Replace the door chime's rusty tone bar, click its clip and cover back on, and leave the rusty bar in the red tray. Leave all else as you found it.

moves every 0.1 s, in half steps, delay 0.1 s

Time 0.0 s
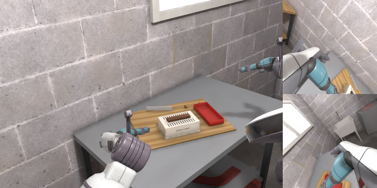C526 R613610516439539569579519559119t521486652i530630654m506630655e731617455 L480637446535537586592470475119t521513652i530370654m506370654e438686323

hold
R497500498496498505500 L500502510499504502500
R492498497491496511500 L499504524496508505500
R486498495487494520500 L496508538494514508500
R482498494482492527500 L494510546494518511500
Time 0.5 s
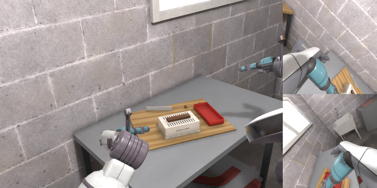C526 R611609516436538566576526559119t521486652i530630654m506630655e731617455 L480637450538539584592472472119t521513652i530370654m506370654e438686325

R479498491481490528500 L494510554493518512500
R479496491480490530500 L496512558493520512500
R479498491480490530500 L496512560495522514500
R479498491481488531500 L496512560493522515500
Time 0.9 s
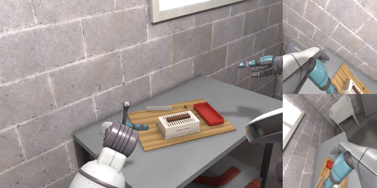C526 R606609513424531557564550558119t521486652i530630654m506630655e732620454 L479640461546548575589478459119t521513652i530370654m506370654e438686332

R479498491480488532500 L499508544494516511500
R480498490478490531500
R479496488480490530500
R479496488480488530500 L500500497
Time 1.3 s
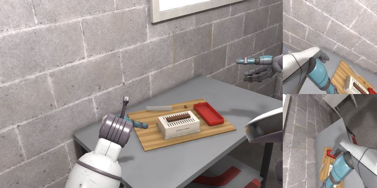C526 R601608511414520546545572553119t521486652i530630654m506630655e734625454 L479642469550553568586482452119t521514652i530370654m506370654e438685339

R477500490480488530500
R478502493480490530500
R479500491480490530500
R479498491481490531500
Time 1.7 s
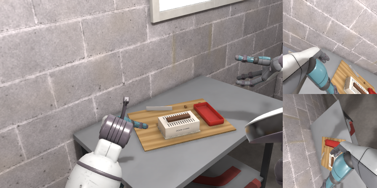C526 R595607508407506537523587543119t521486652i530630654m506630655e735631453 L479642468550553569586482452119t521514652i530370654m506370654e438686339

R481498493481490531500
R482496494480490530500
R485496496478490528500
R486494499480490530500
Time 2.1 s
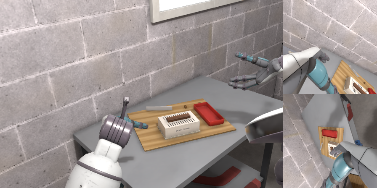C526 R591605506406489531499596530119t521486652i530630654m506630655e736637452 L479642468549553569586482452119t521514652i530370654m506370654e438686339

R487492500478492531500
R490492500477492530500
R492490501478492528500
R492488504478492528500
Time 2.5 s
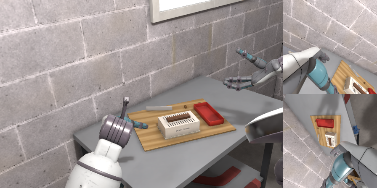C526 R588603506408473528475596512119t521486652i530630654m506630655e737643451 L479642468549553569586482452119t521514652i530370654m506370654e438686339

R494486505478494528500
R495486506478494528500
R497486508477494530500
R500482510477494530500
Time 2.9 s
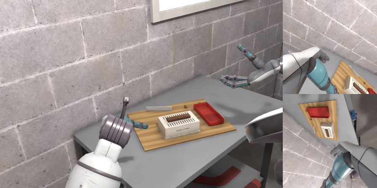C526 R587599508414458530455589494119t521486652i530630654m506630655e737647451 L479642468549553569586482452119t521514652i530370654m506370654e438686339

R501480511476494527500e504504495
R503478512476494527500e504502495
R503478512475494529500e501510498
R505478514475494529500
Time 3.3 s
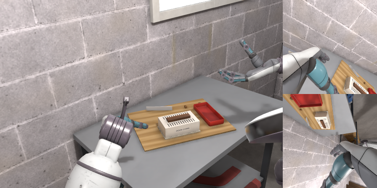C526 R588594510423447536437574477119t521486652i530630654m506630655e738648450 L479642468549553569586482452119t521514652i530370654m506370654e438686339

R505478516476494527500
R505476516476496527500
R506474515476496527500
R505474514476494527500
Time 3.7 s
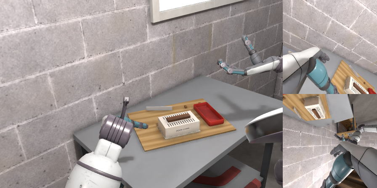C526 R589588514434439544425554462119t521486652i530630654m506630655e737650450 L479642468549553569586482452119t521514652i530370654m506370654e438686339

R505476514476494527500
R506476515476496527500
R506478515475496526500
R505480514474494528500
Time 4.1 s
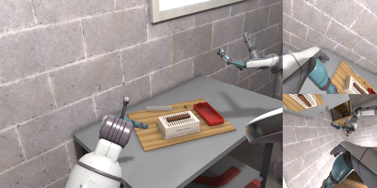C526 R591582518445436554418529451119t521486652i530630654m506630655e735653453 L479642468549553569586482452119t521514652i530370654m506370654e438686339

R502482514474494528500
R499484517475496526500
R498486519475496526500
R498490519473496525500
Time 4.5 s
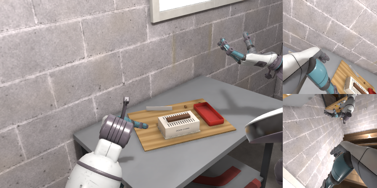C526 R592578522456438565417502445119t521486652i530630654m506630655e730663458 L479642468549553569586482452119t521514652i530370654m506370654e438686339

R498494519472496524500
R497496520470496525500
R496500522470496525500
R493502522472496524500
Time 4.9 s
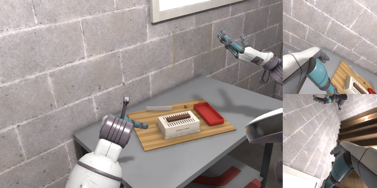C526 R592577527465446576421474445119t521486652i530630654m506630655e721675463 L479642468549553569586482452119t521514652i530370654m506370654e438686339

R493506522472496524500
R493508522470498522500
R490512525468496521500
R489514527470496520500
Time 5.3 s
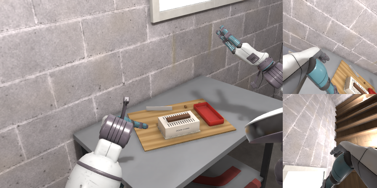C526 R590579533471459586429449452119t521486652i530630654m506630655e708687469 L479642468549553569586482452119t521514652i530370654m506370654e438686339

R490518530470496520500
R488520529468496521500
R488522529468496521500
R485524529468496518500
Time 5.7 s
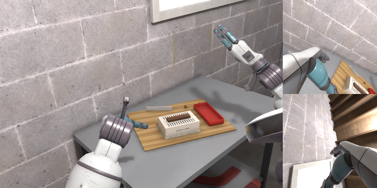C526 R588584540472476593441428464119t521486652i530630654m506630655e695697473 L479642468549553569586482452119t521514652i530370654m506370654e438686339

R487524530468496518500
R487524530468496518500
R487526530468496518500
R487524530468498518500
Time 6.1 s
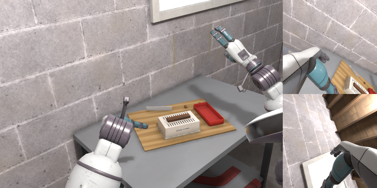C526 R585590547471496595453414482119t521486652i530630654m506630655e681705475 L479642468549553569586482452119t521514652i530370654m506370654e438686339

R485526529467498517500
R483528525467496517500
R481528518467498517500
R479530514466498514500
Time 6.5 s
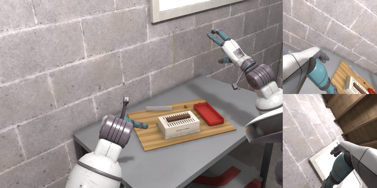C526 R581597552467515593465406503119t521486652i530630654m506630655e667710477 L479642468549553569586482452119t521514652i530370654m506370654e438686339

R476530512465498513500
R474532508463498512500
R470534502463498509500
R470536497464498507500
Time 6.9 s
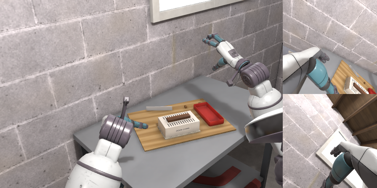C526 R575605554463536585475408528119t521486652i530630654m506630655e654711479 L479642468549553569586482452119t521514652i530370654m506370654e438686339

R468536493462500506500
R466538489462500503500
R464538485463498502500
R462540481463498502500
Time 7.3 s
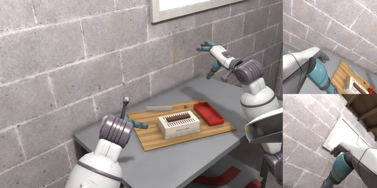C526 R568614552460557572478418553119t521486652i530630654m506630655e642710481 L479642468549553569586482452119t521514652i530370654m506370654e438686339

R458542475462498501500
R456544471461498498500
R466534476471500498500
R483516487486500499500
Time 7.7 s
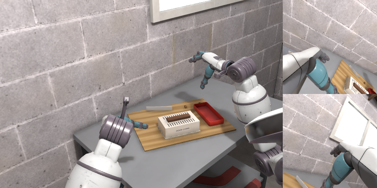C526 R559624546459574553477435573119t521486652i530630654m506630654e631708482 L479642468549553569586482452119t521514652i530370654m506370654e438686339

L500500500
hold
R502498501
hold
